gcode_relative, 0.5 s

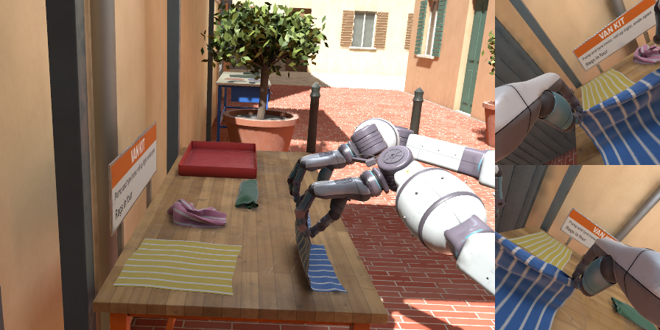R 795 -157 1005, 35 0 -94, 94 0 35, 0, tips 20 52 152, 28 68 154, 6 66 153. L 796 94 1006, 35 1 -93, -93 0 -35, 0, tips 22 -52 151, 30 -70 154, 6 -68 152. Base. Camera 963 1219 1459, -1 -97 -26, -100 -1 4

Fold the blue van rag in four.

T1 G91 G1 X49.9 Y0.1 Z-43.0 A0.0 B5.7 C0.1 S0.0
T2 G91 G1 X49.9 Y-0.2 Z-43.5 A0.2 B6.1 C0.1 S0.0
